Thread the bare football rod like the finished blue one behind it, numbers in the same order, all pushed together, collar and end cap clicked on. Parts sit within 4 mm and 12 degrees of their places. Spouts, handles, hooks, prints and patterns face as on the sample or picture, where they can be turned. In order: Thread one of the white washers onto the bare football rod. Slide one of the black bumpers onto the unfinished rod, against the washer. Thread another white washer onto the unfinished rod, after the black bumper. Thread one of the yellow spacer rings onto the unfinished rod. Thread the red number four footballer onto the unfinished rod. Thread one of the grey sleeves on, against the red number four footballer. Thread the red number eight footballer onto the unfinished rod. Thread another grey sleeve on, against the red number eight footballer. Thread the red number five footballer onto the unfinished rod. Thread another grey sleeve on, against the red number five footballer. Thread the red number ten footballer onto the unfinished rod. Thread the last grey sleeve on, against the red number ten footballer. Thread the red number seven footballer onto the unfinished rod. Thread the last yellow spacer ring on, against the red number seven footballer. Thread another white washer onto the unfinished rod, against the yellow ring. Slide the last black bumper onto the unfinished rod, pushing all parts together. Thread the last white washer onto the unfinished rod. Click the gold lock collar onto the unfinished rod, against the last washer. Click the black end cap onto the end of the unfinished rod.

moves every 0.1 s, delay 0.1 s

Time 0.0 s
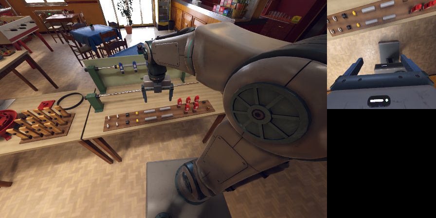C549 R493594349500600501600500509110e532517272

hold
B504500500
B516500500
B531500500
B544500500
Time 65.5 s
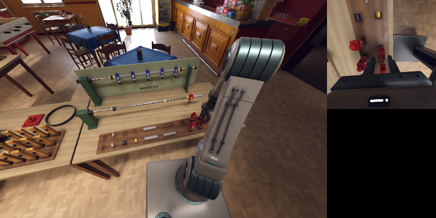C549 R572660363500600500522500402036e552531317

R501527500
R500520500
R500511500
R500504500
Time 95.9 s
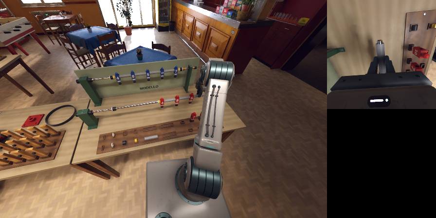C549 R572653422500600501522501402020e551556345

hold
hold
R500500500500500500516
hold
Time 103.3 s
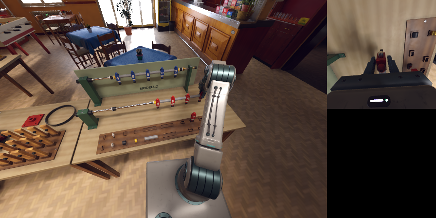C549 R580654424499600501522501402035e555559346

R487459497
R475458493
R463468487
R457482479
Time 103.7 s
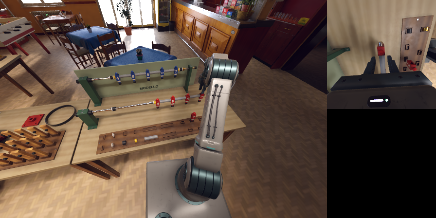C549 R572638421499600501521501402035e549549340

R456495472
R457505468
R459512466
R460515465
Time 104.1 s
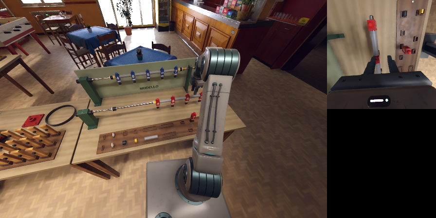C549 R553637409499600501522501402035e540538330

R461516465
R461518465
R461519466
R462519466
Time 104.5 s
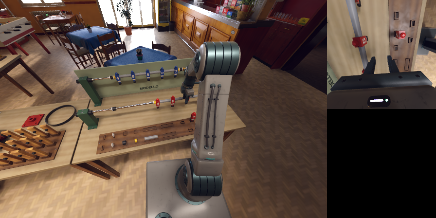C549 R536645394499600501522501402035e532533323

R462519467
R462520467
R461520467e485497494
R462520466e484499495
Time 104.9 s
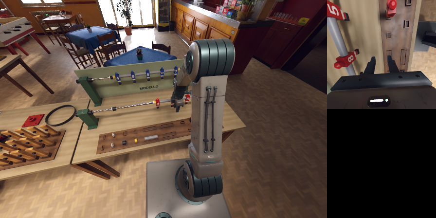C549 R519654379499600501522501402035e525531319

R462520466500500499500e481500496
R461520466e479501497
R462519466e477503497
R463519467e474504497
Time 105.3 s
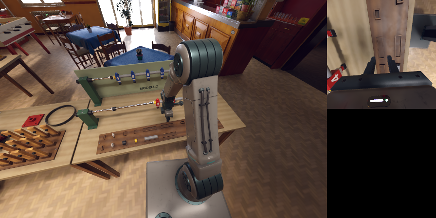C549 R502663364500600501522501402035e516531317

R462519467
R462519467
R463519467
R469516472
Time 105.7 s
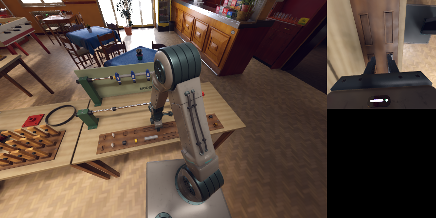C549 R485671350500600501522501402035e503534315

R478511480
R487506488
hold
hold
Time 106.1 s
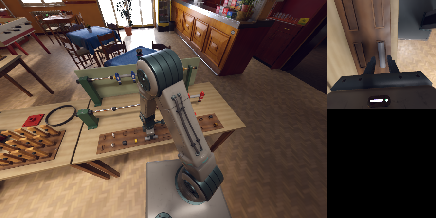C549 R477676342500600501522501402035e497536314

hold
hold
R500507500500500500494
R500515500
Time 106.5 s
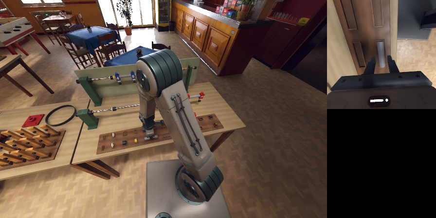C549 R477676342500600501522501402035e496537315

R500517500
R500515500
R500511500
R500507500
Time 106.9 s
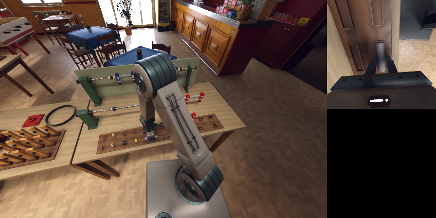C549 R477683342500600501522500402029e493541319

R500503500
R500501500
hold
hold
R500500500500500500472
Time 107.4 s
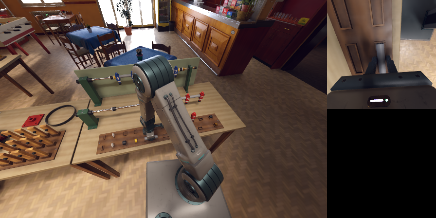C549 R476684342500600501522501402029e492542320

hold
hold
hold
R500498500
R501488500
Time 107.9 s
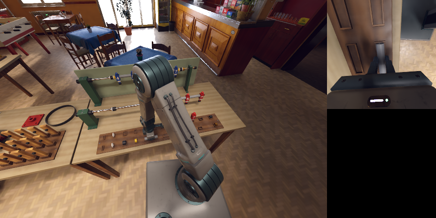C549 R476684342500600501522500402020e492542319

R504477502
R516468507
R529465514
R539468519
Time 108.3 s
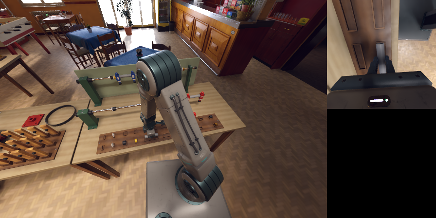C549 R481673344500600501522501402020e503533313

R544474521
R546479523
R547481524
R547482524
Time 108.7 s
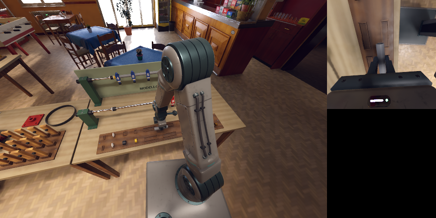C549 R500662354500600501522501402020e518528311

R547483524500500500500e530496500
R548485525e528498502
R549487525
R548489525500500500500
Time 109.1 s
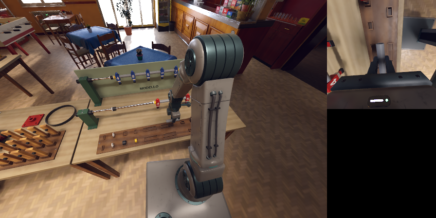C549 R521655365500600501522501402020e529526312

R548491526
R549494527
R549496527
R549498526
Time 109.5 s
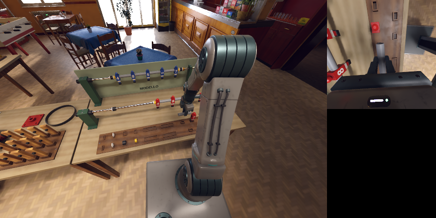C549 R543652376500600500522500402020e538529317

R549499527
R548500528
R548500528
R548501528
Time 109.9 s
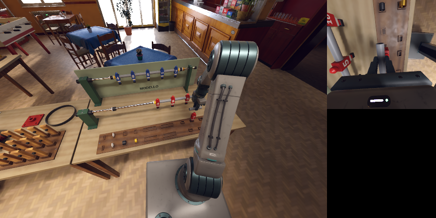C549 R564651388500600500522500402020e547536326

R548502528
R548502530
R547502531
R543503534
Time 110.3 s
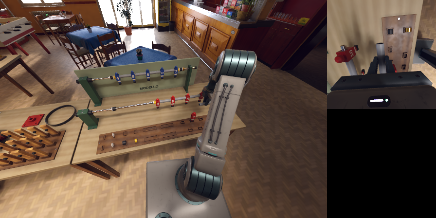C549 R585652401500600500522500402020e557546335

R539503538
R528503544
R517503547
R506503540
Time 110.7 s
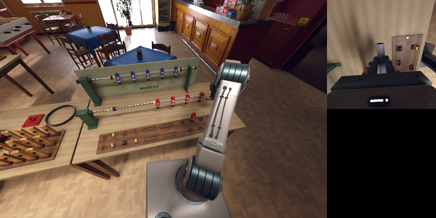C549 R600653418499600500522500402020e565564346

R500501528
R498499514
hold
hold
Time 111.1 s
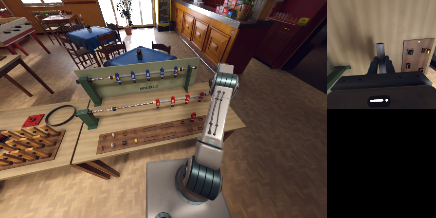C549 R600653428500600500522500402020e565572351

hold
R495500499
R489500497
R482499496
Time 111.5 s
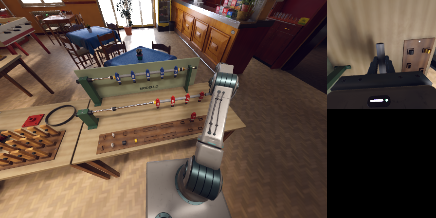C549 R599654428500600501522501402020e564570350

R477500495
R471500494
R465500492
R463500492e485482493
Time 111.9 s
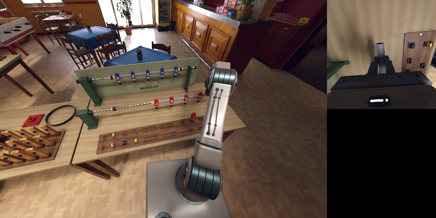C549 R588654426500600501522501402020e557563348

R464500492
R470500493
R476500495
R487500497
